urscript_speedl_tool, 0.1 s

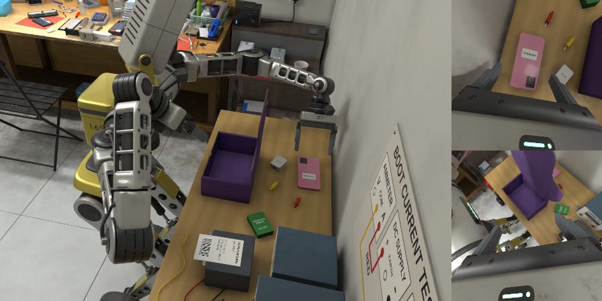R -72 560 744, 42 77 47, 76 -2 -65, 110. L 330 806 974, -8 84 -54, -99 0 14, 98. Base. Camera 878, 3 65 76, 100 -5 0

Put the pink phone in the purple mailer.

speedl(in_tool([0.000, 0.000, 0.000, 0.00, 0.00, 0.00]), a=5) # right
rq_move(0) # right
speedl(in_tool([0.008, 0.004, 0.071, 0.00, 0.00, 0.00]), a=5) # left
rq_move(28) # left
set_base([0.000, 0.000, 0.00])
